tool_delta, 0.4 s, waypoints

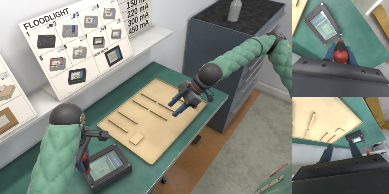R 103 688 671, -64 76 -13, 20 0 -98, 50. L -213 651 398, 0 100 0, -18 0 -98, 33. Camera 863, -1 68 74, 100 2 0

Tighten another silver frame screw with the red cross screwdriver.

R500500500500500500500 L489489491500500423468
